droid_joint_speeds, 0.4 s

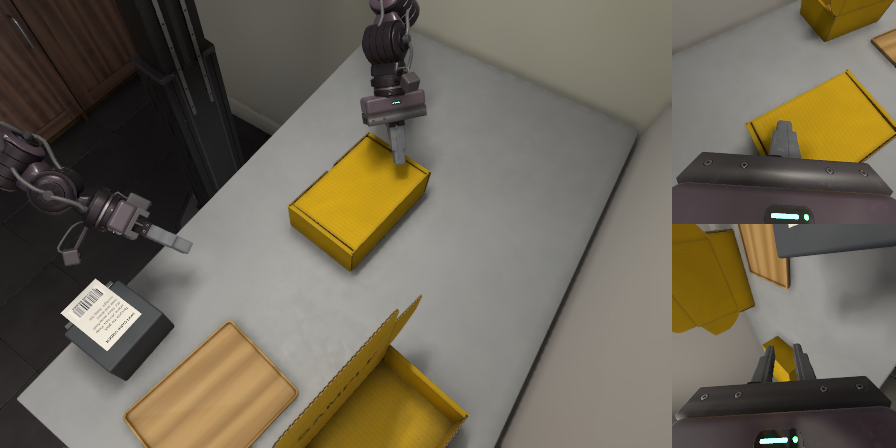R joints -38 79 -39 106 34 10 -20, 327 -327 116, 75 39 -54, -59 2 -80, 26. L joints 12 36 -46 101 -23 -39 46, 496 68 125, 53 -35 -77, -57 -82 -1, 0. Torso joints 939. Base. Camera 760 -434 834, -32 38 -87, 76 65 1

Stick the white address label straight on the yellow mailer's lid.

[-0.34, -0.36, -0.08, -0.70, 0.88, 0.73, 0.08, 0.76, 0.03, -0.02, 0.03, -0.03, -0.10, 0.00, 0.03, 1.00, 0.000, 0.000, 0.000, 0.000]
